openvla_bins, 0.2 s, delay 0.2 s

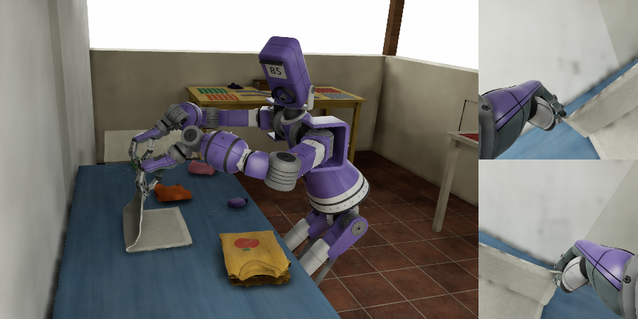R -369 9 1588, -20 98 8, -93 -16 -33, 0, tips 15 44 122, 23 57 125, 5 54 124, -13 52 122. L -288 97 1344, -26 93 26, 93 16 34, 0, tips 14 -48 121, 25 -54 126, 5 -53 124, -13 -49 122. Base. Camera 1560, 5 -94 -32

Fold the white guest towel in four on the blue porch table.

137 136 135 129 127 133 0 128 128 128 128 128 128 128 128 128 128 128 128 138 137 136 126 126 133 0 128 128 128 128 128 128 128 128 128 128 128 128 128 128 128
